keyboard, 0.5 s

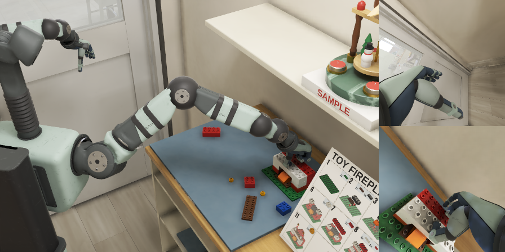R 284 990 1085, 1 100 -1, 89 -1 46, 26, tips 12 13 90, 13 67 91, 5 36 62, -8 34 56. L -421 828 1497, 0 100 0, -28 0 -96, 81, tips 13 10 103, 18 -89 104, 3 -89 105, -11 -90 102. Base. Camera 1063, -3 61 80, 100 5 0

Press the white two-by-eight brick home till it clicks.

R> d2 r25 L> d3 f1 w1
